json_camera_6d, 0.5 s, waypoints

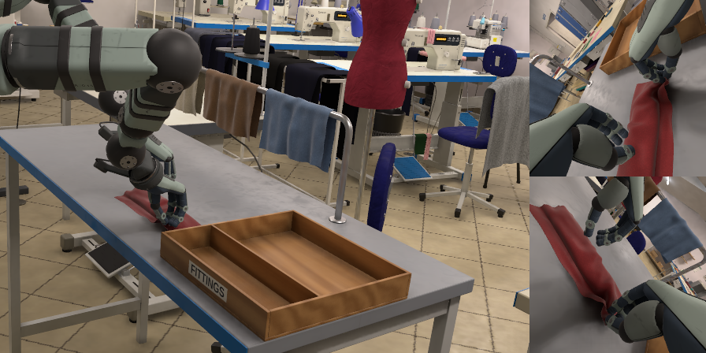R -197 87 1362, -2 93 37, 66 -26 70, 0, tips 13 38 102, 18 47 105, 3 45 104, -11 43 102. L -235 20 1469, -10 95 29, -99 -11 1, 10, tips 13 -28 105, 18 -51 105, 3 -51 105, -10 -52 102. Base. Camera 1354, 9 -95 -30
{"right": {"position": [-0.197, 0.087, 1.362], "rotation": [-0.747, -0.264, 0.610, 0.664, -0.264, 0.699], "gripper": 0.000, "thumb": [0.013, 0.038, 0.102], "index": [0.018, 0.047, 0.105], "middle": [0.003, 0.045, 0.104], "ring": [-0.011, 0.043, 0.102]}, "left": {"position": [-0.235, 0.020, 1.469], "rotation": [-0.037, 0.286, -0.957, -0.994, -0.109, 0.006], "gripper": 0.010, "thumb": [0.013, -0.028, 0.105], "index": [0.018, -0.051, 0.105], "middle": [0.003, -0.051, 0.105], "ring": [-0.010, -0.052, 0.102]}, "base": [0.000, 0.000, 0.000]}

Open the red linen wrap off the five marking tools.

{"right": {"position": [-0.197, 0.087, 1.362], "rotation": [-0.746, -0.263, 0.612, 0.666, -0.263, 0.699], "gripper": 0.000, "thumb": [0.014, 0.042, 0.100], "index": [0.017, 0.042, 0.103], "middle": [0.003, 0.045, 0.104], "ring": [-0.011, 0.044, 0.102]}, "left": {"position": [-0.237, 0.031, 1.469], "rotation": [-0.037, 0.286, -0.957, -0.994, -0.109, 0.005], "gripper": 0.011, "thumb": [0.013, -0.028, 0.105], "index": [0.018, -0.051, 0.105], "middle": [0.003, -0.051, 0.105], "ring": [-0.010, -0.053, 0.102]}, "base": [0.000, 0.000, 0.000]}
